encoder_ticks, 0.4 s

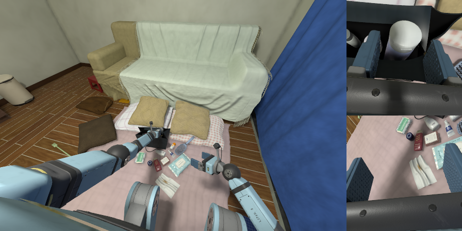R joints 0 20 -34 105 -123 40 -20, 459 -44 456, 38 81 -45, 72 -56 -40, 94. L joints 35 5 -8 15 -36 3 -130, 735 340 217, 78 1 -62, 7 -100 7, 58. Torso joints 12. Head 15 45. Camera 146 21 1085, 68 18 -71, 26 -97 0
2051,2277,1659,3241,646,2508,1825,94,2448,2102,1959,2216,1637,2077,574,58,12,2218,2561

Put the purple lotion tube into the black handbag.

2051,2277,1659,3241,646,2508,1826,94,2430,2134,1815,2277,1702,2030,656,58,12,2218,2561
